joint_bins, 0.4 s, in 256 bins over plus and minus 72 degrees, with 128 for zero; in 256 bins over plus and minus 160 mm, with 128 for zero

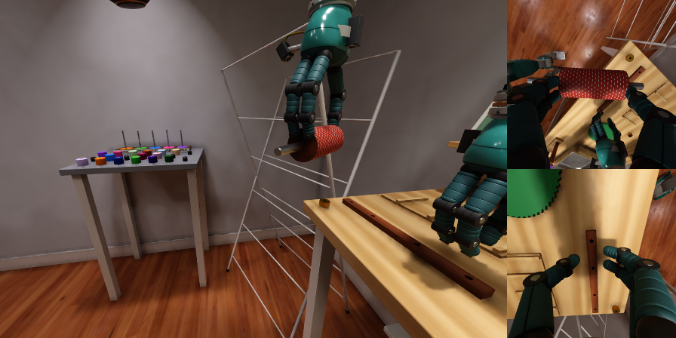R joints 92 24 -71 67 87 -89 -87, 519 9 929, -3 3 -100, -84 54 4, 34, tips 0 -26 146, 12 25 147, -12 25 146. L joints 102 67 -77 101 -74 91 57, 455 207 1063, -1 -1 -100, 100 2 -1, 93, tips 0 58 146, 12 -52 147, -12 -52 147. Torso joints 481. Base. Head 46 17. Camera 173 67 1082, 67 68 -30, 72 -70 0

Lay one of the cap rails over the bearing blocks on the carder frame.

127 128 128 129 127 129 129 69 128 128 128 128 128 128 128 128 128 128 128 128 128 128 128 128 158 128 128 128 128 128 128 128 128 128 128 128 128 128 128 128
